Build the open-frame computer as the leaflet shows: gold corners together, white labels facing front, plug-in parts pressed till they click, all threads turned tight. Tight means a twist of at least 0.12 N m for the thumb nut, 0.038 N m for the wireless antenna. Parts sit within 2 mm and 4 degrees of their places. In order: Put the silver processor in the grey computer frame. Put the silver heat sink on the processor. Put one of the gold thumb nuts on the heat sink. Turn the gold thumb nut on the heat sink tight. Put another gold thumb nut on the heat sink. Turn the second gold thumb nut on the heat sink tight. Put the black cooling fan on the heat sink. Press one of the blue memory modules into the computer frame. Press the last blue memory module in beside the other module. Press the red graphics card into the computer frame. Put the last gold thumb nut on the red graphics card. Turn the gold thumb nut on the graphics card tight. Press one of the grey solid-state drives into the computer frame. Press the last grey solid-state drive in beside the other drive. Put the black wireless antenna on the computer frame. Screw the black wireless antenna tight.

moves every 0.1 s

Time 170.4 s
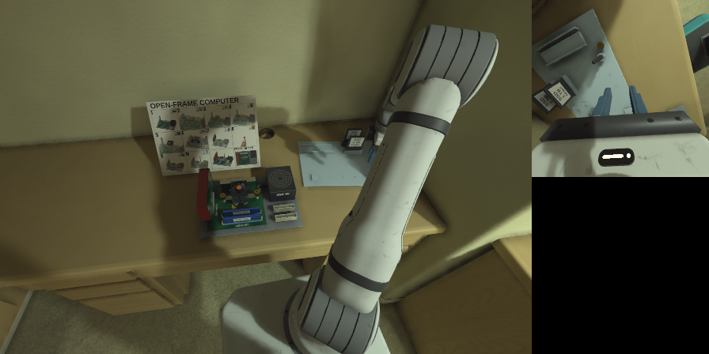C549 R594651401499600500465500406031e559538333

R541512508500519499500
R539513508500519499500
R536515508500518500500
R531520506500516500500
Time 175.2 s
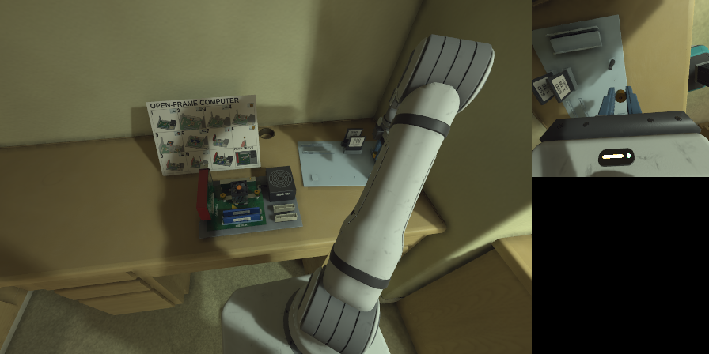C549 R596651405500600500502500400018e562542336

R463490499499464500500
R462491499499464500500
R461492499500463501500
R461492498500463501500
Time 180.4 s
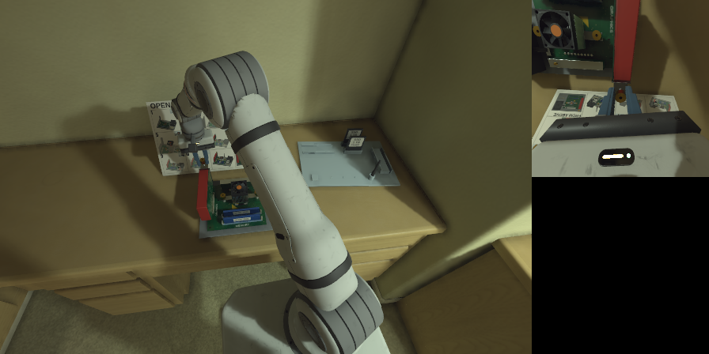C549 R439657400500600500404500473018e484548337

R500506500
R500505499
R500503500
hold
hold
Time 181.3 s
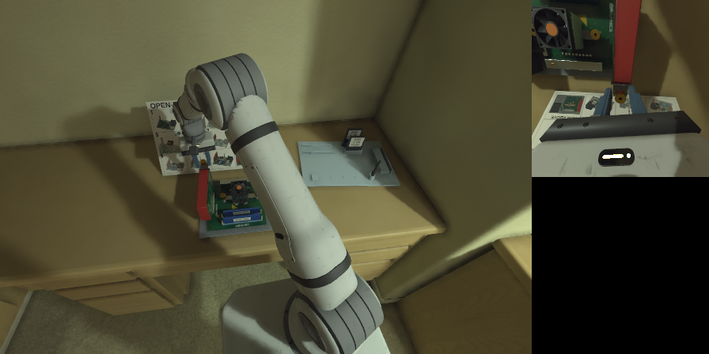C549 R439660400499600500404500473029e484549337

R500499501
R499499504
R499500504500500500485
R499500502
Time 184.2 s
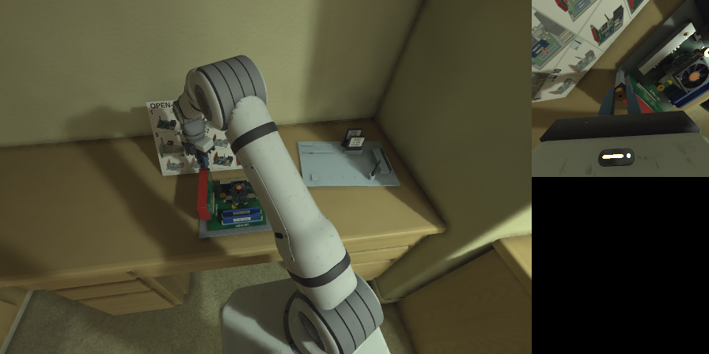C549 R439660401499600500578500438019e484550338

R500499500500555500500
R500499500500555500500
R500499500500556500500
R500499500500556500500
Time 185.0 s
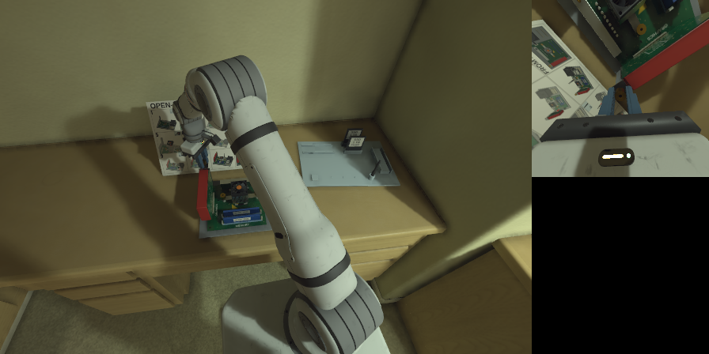C549 R439660401499600500458500409019e484550338

hold
R500499500500500500500
hold
R500499500500500500510
R500499500500500500507
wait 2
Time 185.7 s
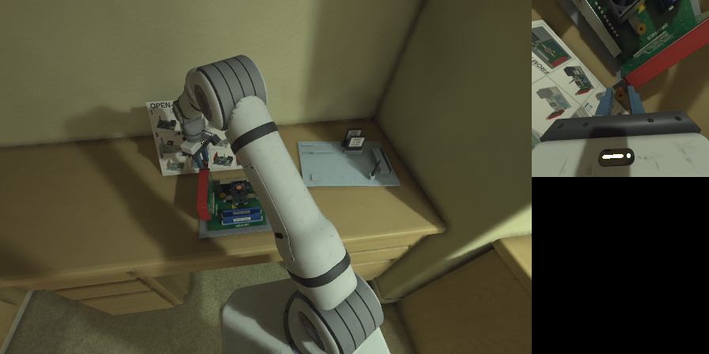C549 R439659402499600500458500409026e484550338

R500500500500487500500
R500500500500465500500
R500500500500450500500
R500500499500446500500
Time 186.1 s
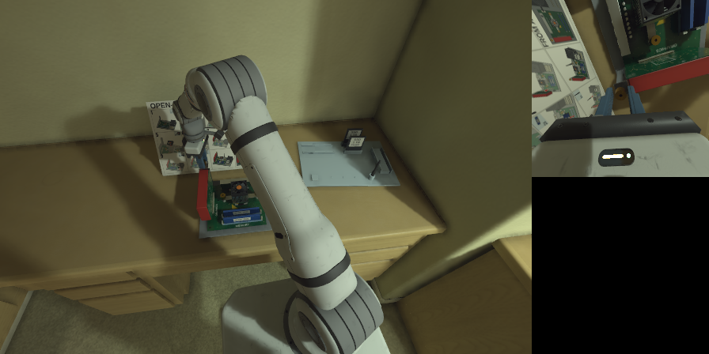C549 R439659402499600500501500400026e484550338

R500500499500445500500
R500499500499444500500
R500499500499444500500
R500500500500445500500
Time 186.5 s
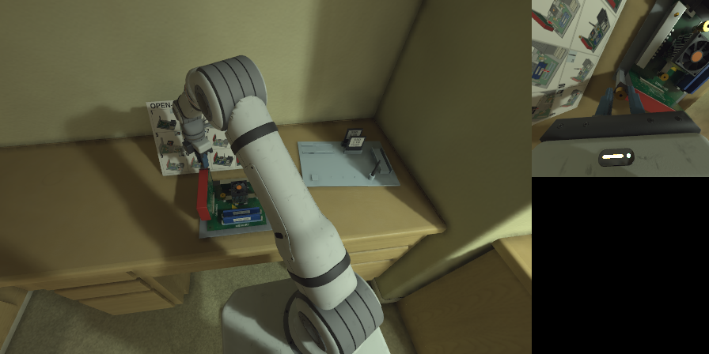C549 R439659401499600500575500434026e484550338

R500500500500445500500
R500500500500445500500
R501500500500445500500
R501499500500445500500
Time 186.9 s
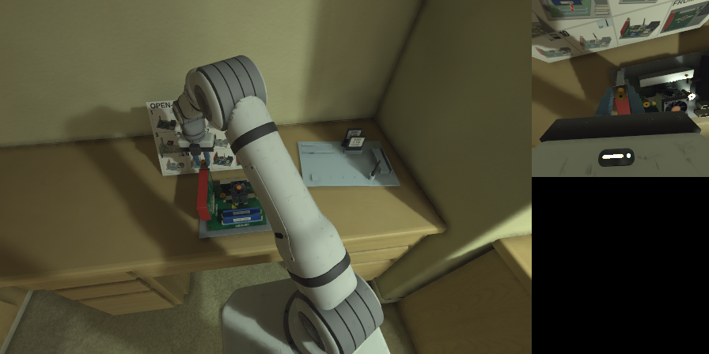C549 R439660402499600500599501511026e484550338

R500499500500444500500
R500500500500444500500
R500500499500445500500
R500500499500445500500
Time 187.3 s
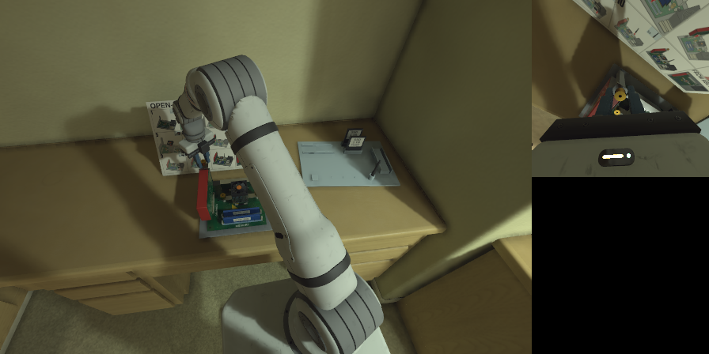C549 R439659401499600500559500581026e484549338

R500500500500445500500
R500500500500445500500
R500500500500445500500
R500499500500444500500
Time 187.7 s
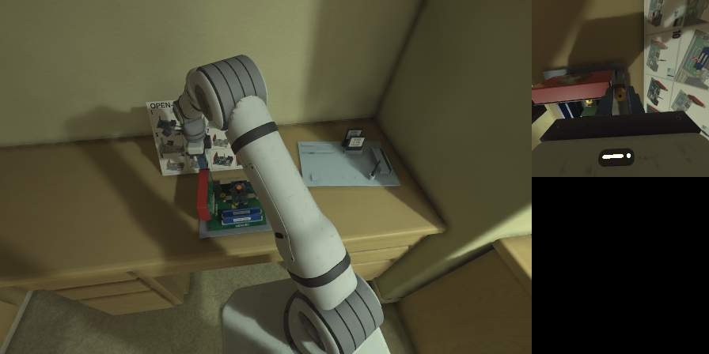C549 R439660402499600500480500598026e484550338

R500499500500444500500
R500500500500445500500
R500500500500445500500
R500500500500445500500
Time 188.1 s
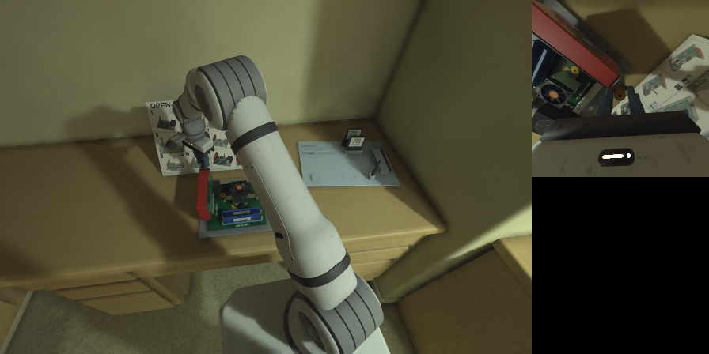C549 R439659402499600500414499551026e484550338

R500500500500445500500
R500500499500444500500
R500499499500457500500
R500499500500479500500
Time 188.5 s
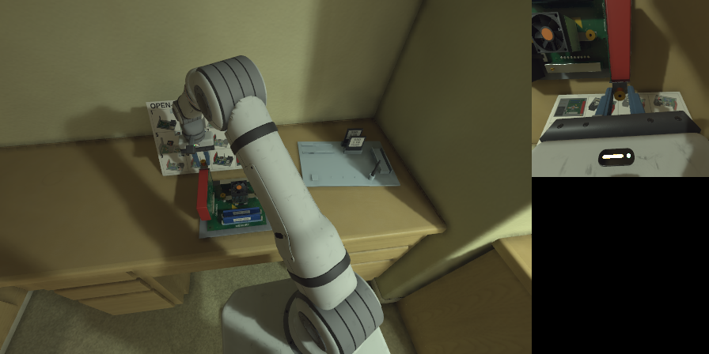C549 R439659401500600500403500477026e484550338

hold
hold
R500500500500501500488
hold
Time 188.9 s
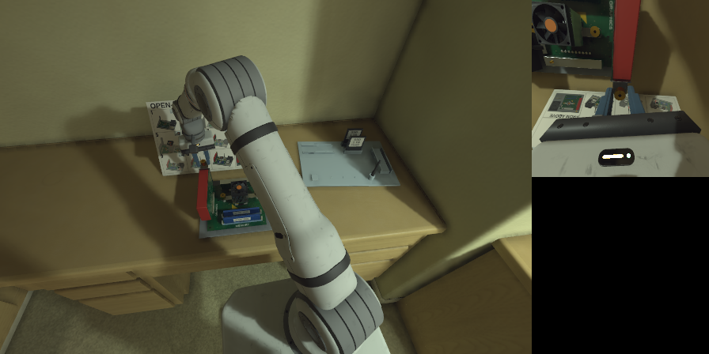C549 R439659402500600500404500473025e484550338

hold
hold
hold
hold
R500499500500512500500
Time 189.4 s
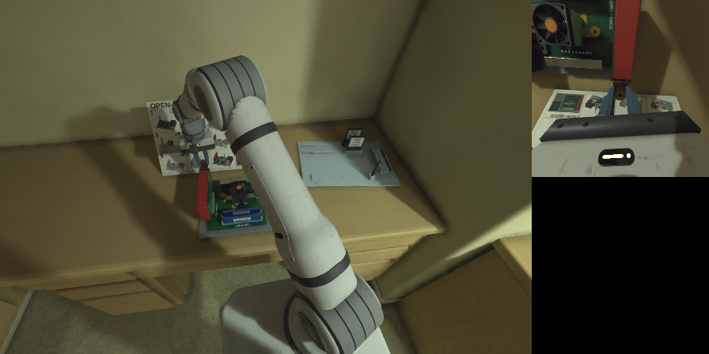C549 R439660402500600500403500475019e484550338

R500499500500534500500
R500499500501550500500
R500499500501555500500
R500499500500555500500
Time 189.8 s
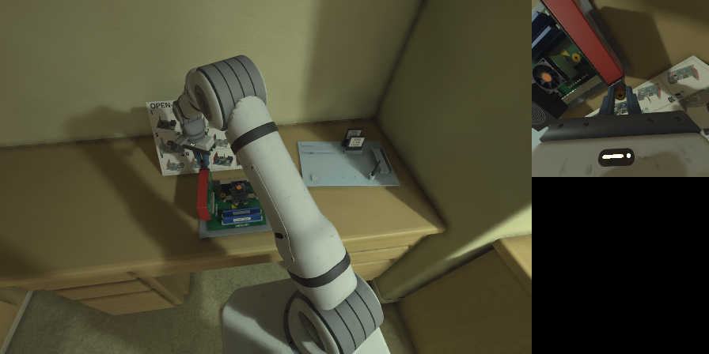C549 R439660402500600500411500546019e484550338

R499499500500555500500
R499499500500556500500
R499499500500556500500
R499499500500555500500
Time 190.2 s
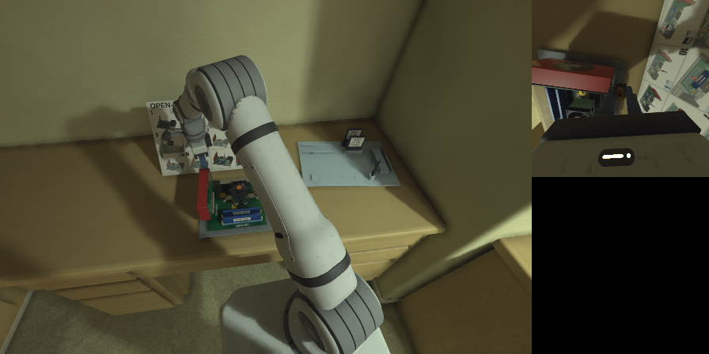C549 R439660401500600500474500597019e484550338

R499499500501555500500
R499499500501555500500
R499499500500555500500
R499499500500556500500
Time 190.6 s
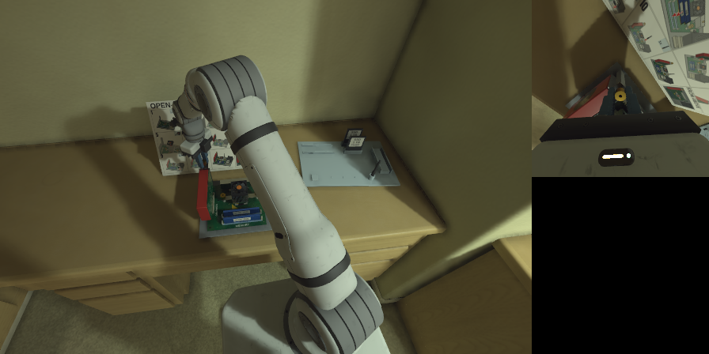C549 R439660401500600500554500584018e484550338

R500499500500556500500
R500499500500555500500
R500499500500555500500
R500499500501556500500
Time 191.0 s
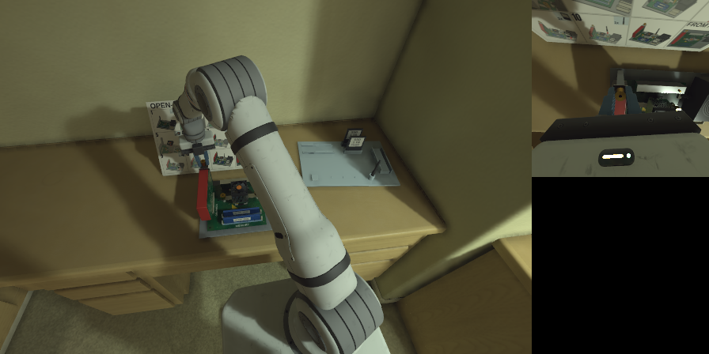C549 R439660402500600500599501516018e484550338

R500499500501556500500
R500499500500555500500
R500499500500555500500
R499499500500555500500
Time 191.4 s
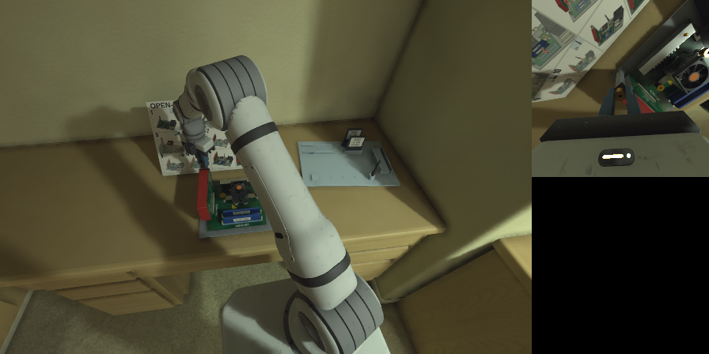C549 R439660402499600500578500438018e484550338

R499499500500555500500
R499499500501556500500
R499499500501556500500
R499499500500555500500
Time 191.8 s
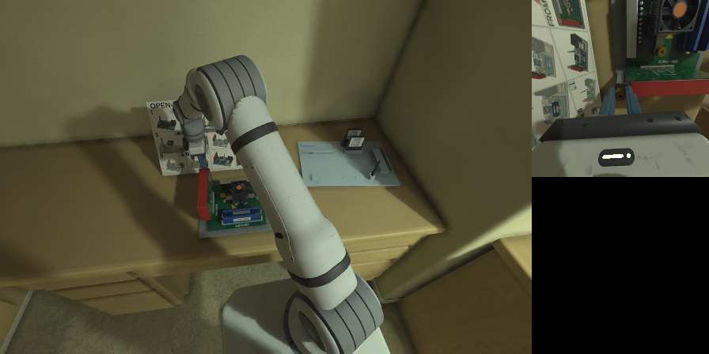C549 R439660401500600500507500400018e484550338

R499499500500555500500
R499499500500543500500
R499499500500521500500
hold
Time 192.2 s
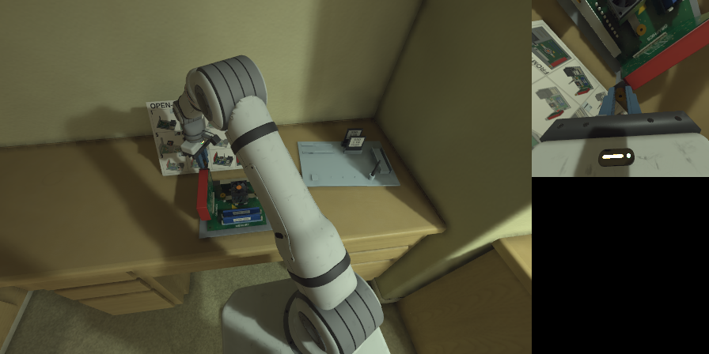C549 R439660401500600500458500409018e484550338

hold
R499499500500500500510
R499499500500500500508
hold
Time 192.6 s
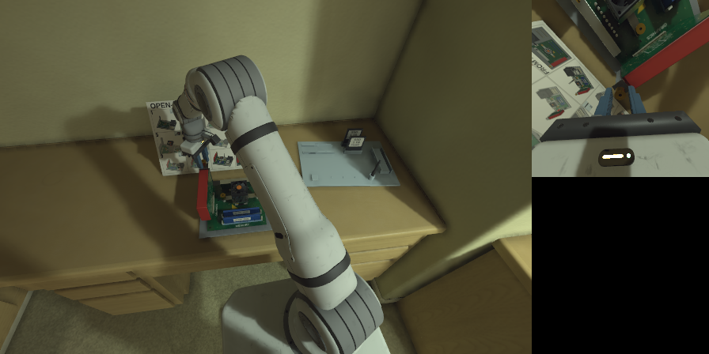C549 R439659401499600500458500409026e484550338

R500500500500499500500
R501500500500495500500
R501500500500477500500
R500500500500456500500
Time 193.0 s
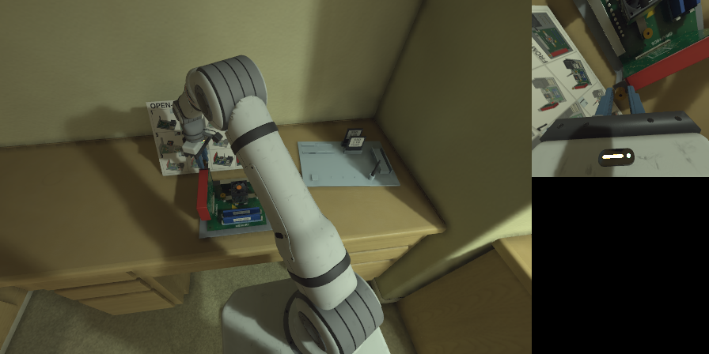C549 R439659402500600500481500402026e484550338

R500500500500446500500
R500500500500445500500
R500499500500445500500
R500499499500445500500
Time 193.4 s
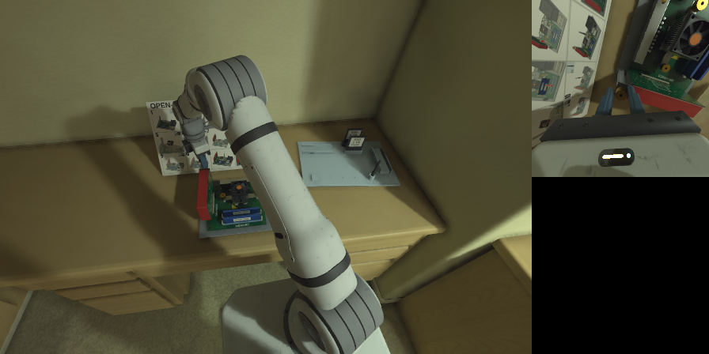C549 R439659402499600500559501420026e484550338

R500500499499445500500
R500500500499445500500
R500500500500444500500
R500500500500444500500
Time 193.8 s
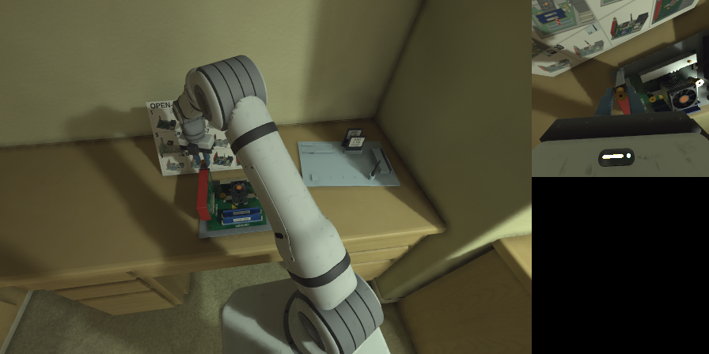C549 R439659401499600500600501490026e484550338

R500500500500445500500
R501500500500445500500
R501499500500445500500
R500499500500445500500
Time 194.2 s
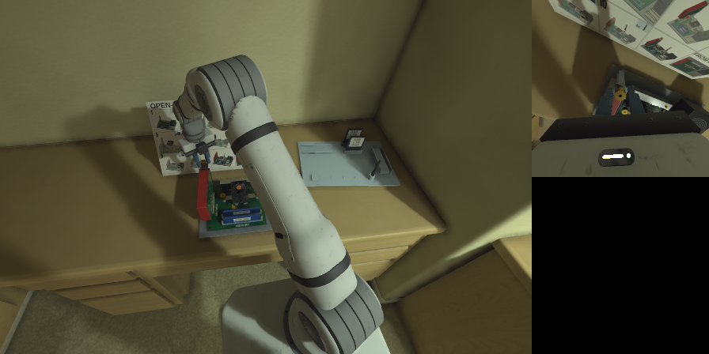C549 R439659402499600500574500567026e484549338

R500500500500445500500
R500500499500444500500
R500500499500444500500
R500500500500445500500
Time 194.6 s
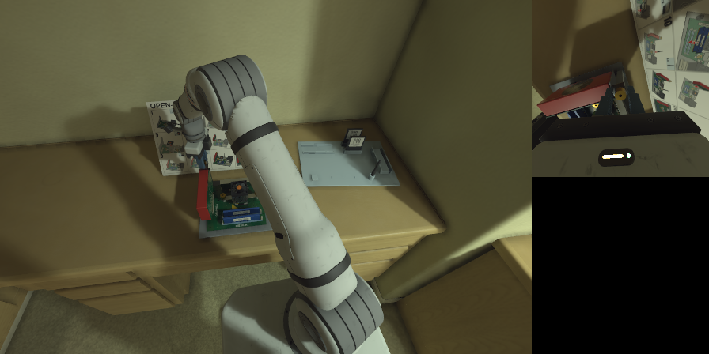C549 R439660401499600500500500600026e484549338

R500500500500445500500
R500499500500445500500
R500499500500445500500
R500500500500444500500
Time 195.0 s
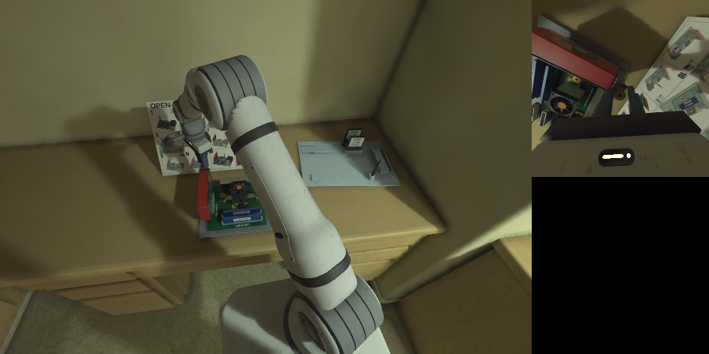C549 R439659402499600500426499568026e484550338

R500500500500444500500
R500500500500445500500
R500500500500445500500
R500500500500448500500
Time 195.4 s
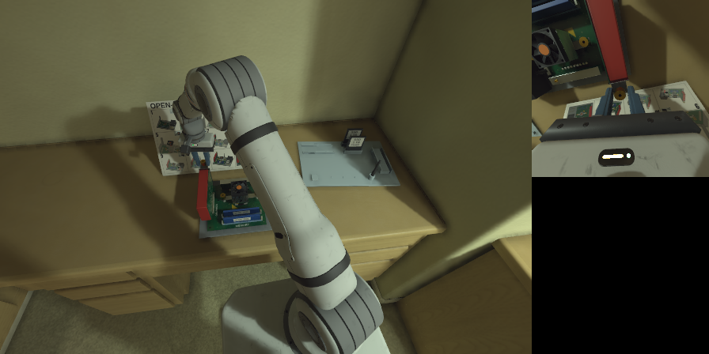C549 R439660402500600500400500491026e484550338

R500499500500468500500
R500499499500489500500
hold
R500500500500500500488
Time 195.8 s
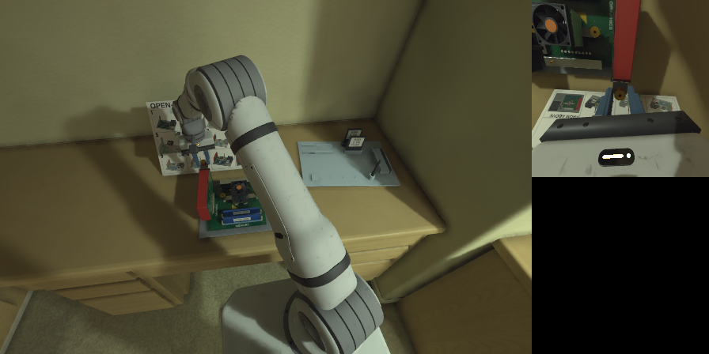C549 R439659401500600500404500473026e484550338

hold
hold
hold
hold
hold
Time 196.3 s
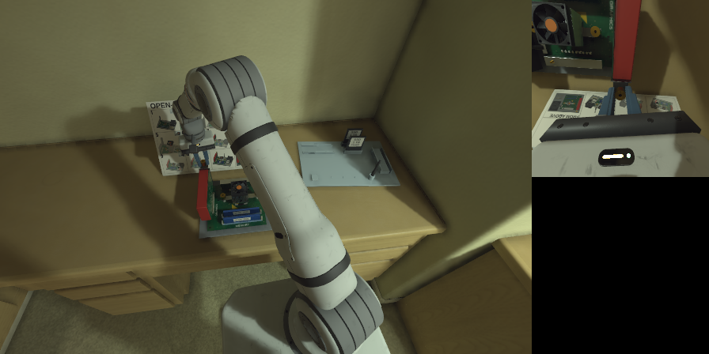C549 R439660402500600500404500473018e484550338

R500500500500504500500
R500500500500523500500
R500500500500544500500
R500499500501554500500
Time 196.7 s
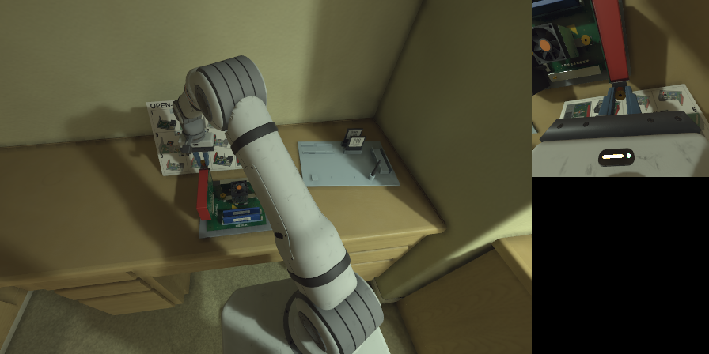C549 R439660402500600500400500506018e484550338

R500499500501555500500
R500499500500555500500
R499499500500555500500
R499499500500555500500
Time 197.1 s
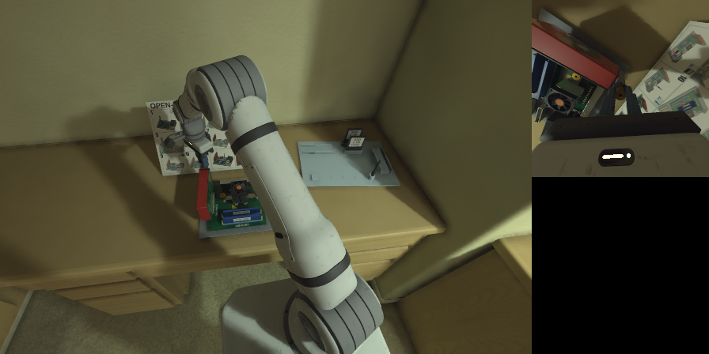C549 R439660402500600500437500578018e484550338

R499499500500556500500
R499499500501556500500
R499499500501555500500
R499499500500555500500
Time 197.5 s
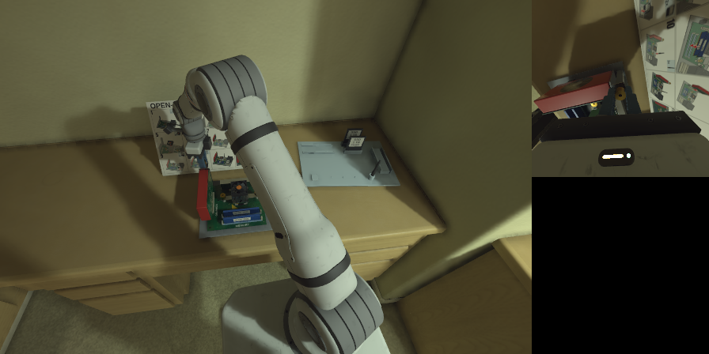C549 R439660401500600500516500599018e484550338

R499499500500555500500
R499499500500555500500
R499499500500556500500
R499499501501556500500
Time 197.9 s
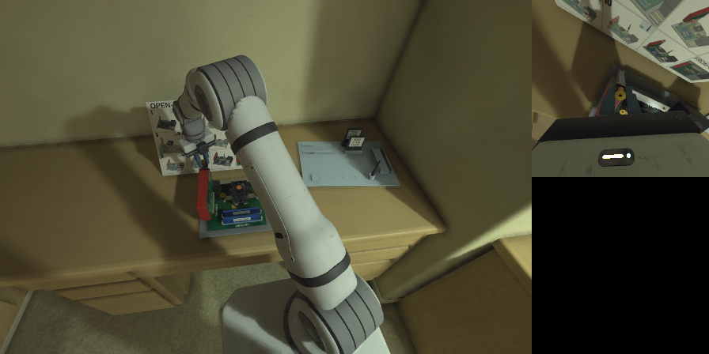C549 R439660401500600500584501555018e484550338

R499499501501555500500
R499499501500555500500
R500499501500555500500
R500499501501556500500
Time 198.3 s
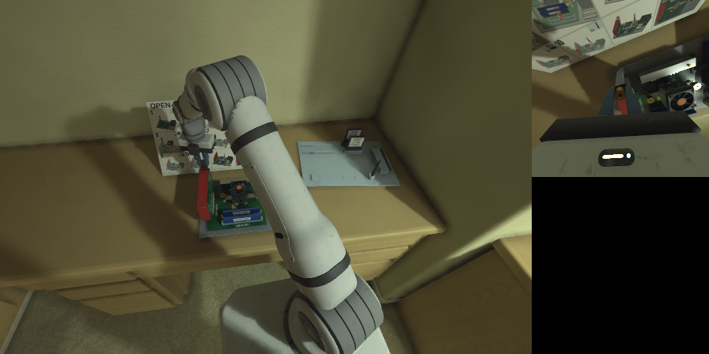C549 R439660401499600500597500475018e484550338

R500499501501556500500
R500499501500555500500
R500499501500555500500
R500499501501555500500
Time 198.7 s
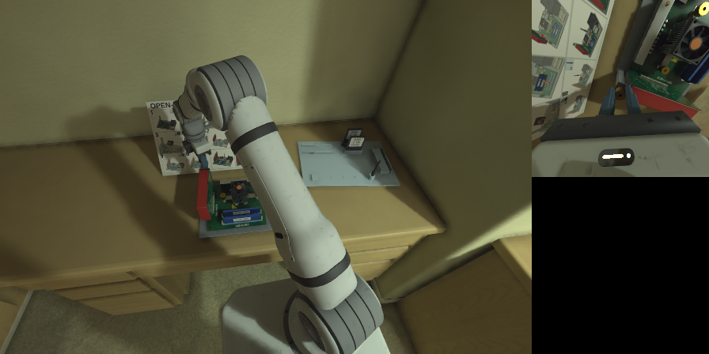C549 R439660401499600500547500412018e484550338

R500499500501556500500
R500499500500556500500
R500499500500551500500
R500499500500532499500
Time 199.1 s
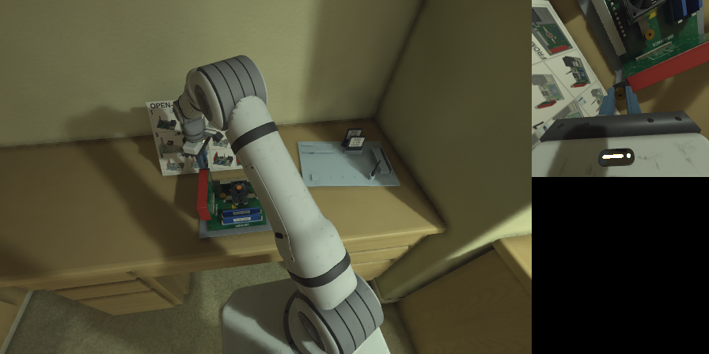C549 R439660401499600500468500405018e484550338

R500499500500512499500
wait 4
R500498500
hold
hold
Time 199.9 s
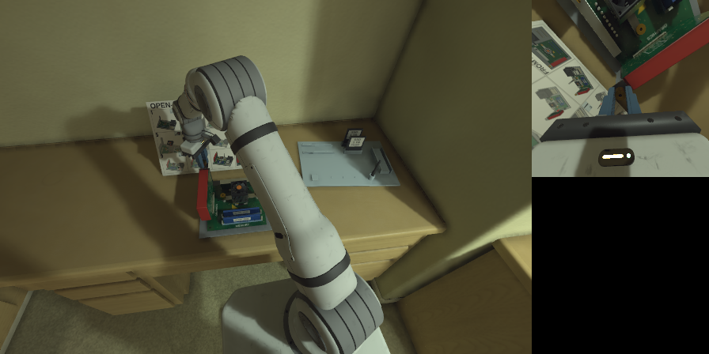C549 R439660401500600500458500409018e484550338

R500498500501500500510
R500498500501500500508
hold
hold
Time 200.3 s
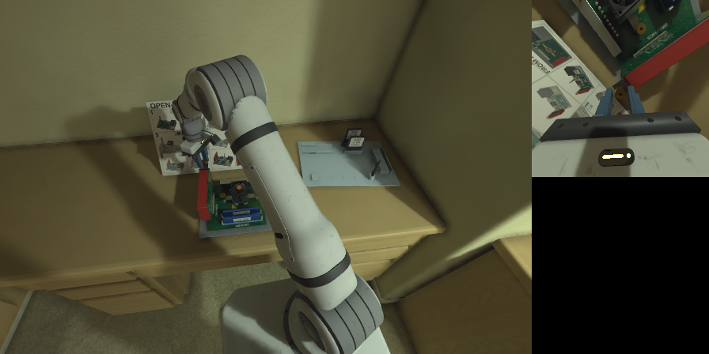C549 R439659402500600500458500409026e484549338

hold
hold
R501500499499487500500
R501500499499465500500
R500500500500450500500
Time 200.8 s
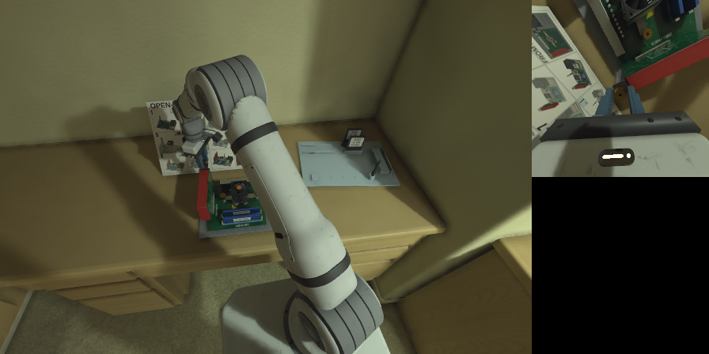C549 R439659401500600500481500402026e484550338

R500500500500446500500
R500500500500445500500
R500500500500445500500
R500499500499444500500
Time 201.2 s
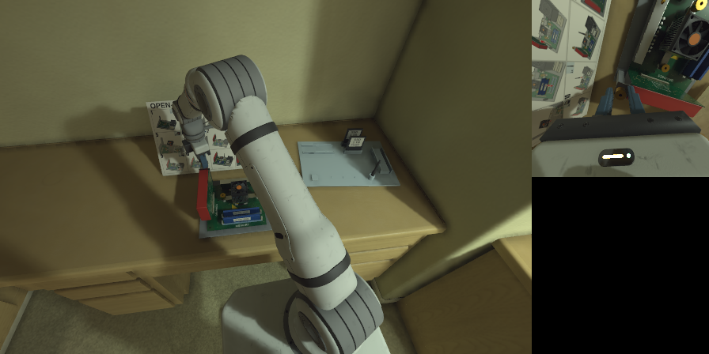C549 R439659401500600501559501419026e484549338

R500499500499444500500
R500500500500445500500
R500500500500445500500
R500500499500445500500
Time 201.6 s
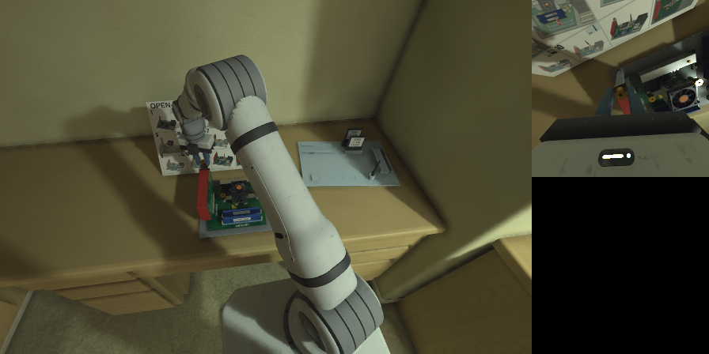C549 R439659402500600500599500490026e484549338

R501500500499445500500
R500499500499444500500
R500500500500444500500
R500500499500445500500
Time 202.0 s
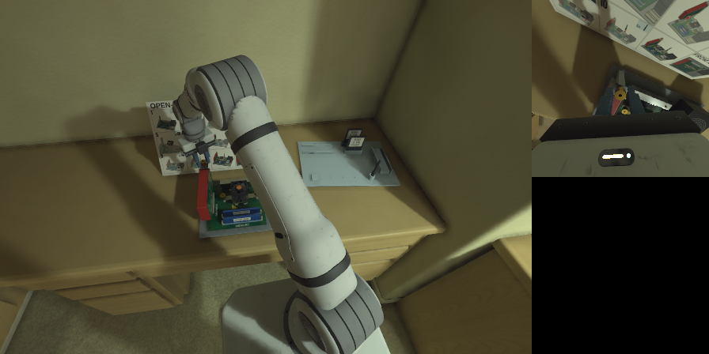C549 R439659401500600500574500567026e484550338

R500499500500445500500
R500499500500445500500
R500500500500445500500
R500500500500445500500
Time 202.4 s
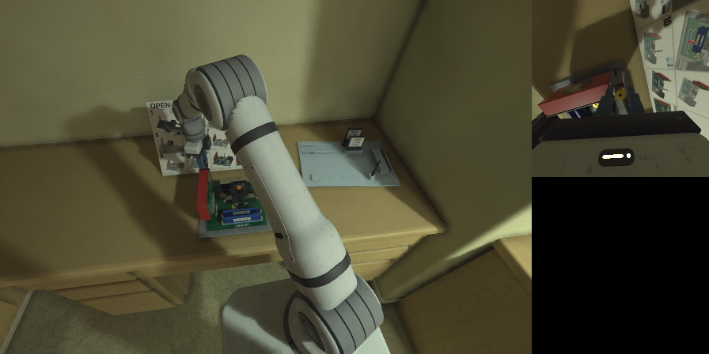C549 R439659401500600500501500600026e484549338

R500500500500444500500
R500500500500444500500
R500500500500445500500
R500500500500445500500
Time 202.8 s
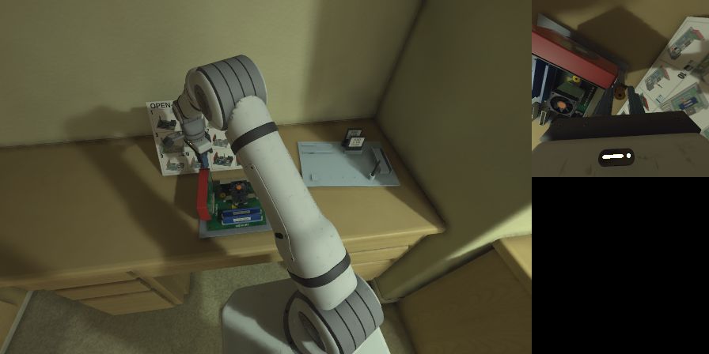C549 R439659402499600500426499567026e484550338

R500499500500445500500
R500499499500445500500
R500500499500445500500
R500500500500457500500
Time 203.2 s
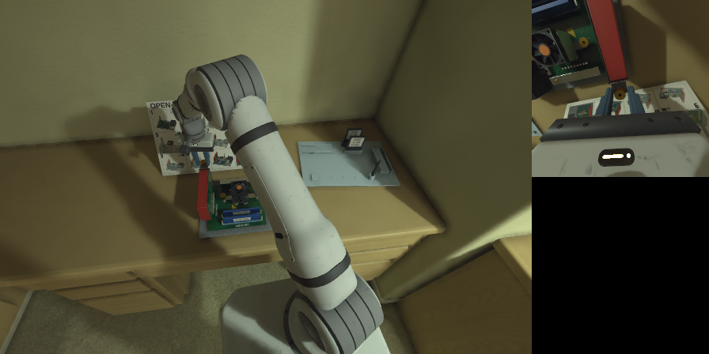C549 R439659401499600500400499491026e484549338

R501500500500479500500
hold
hold
R500499500500500500488
hold
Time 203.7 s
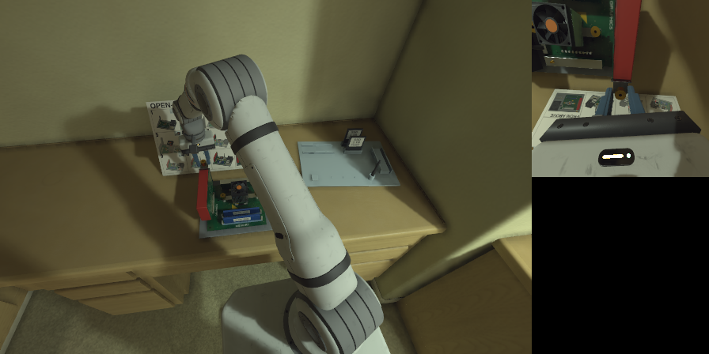C549 R439659401499600500404500473026e484549338

hold
R500500500
hold
hold
R500500500500513500500
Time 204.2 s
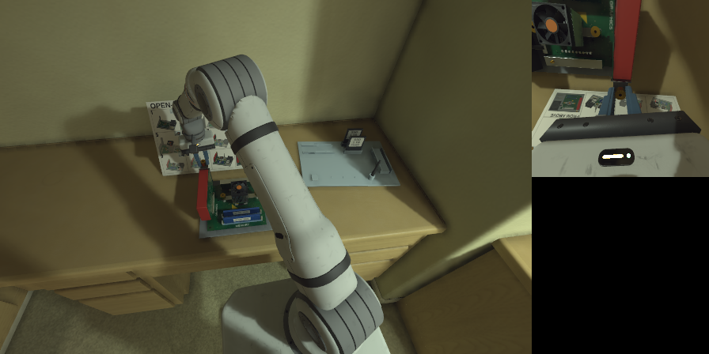C549 R439659401499600500404500473018e484549338

R500500500500535500500
R500500500500550500500
R500500500500554500500
R500500500500555500500
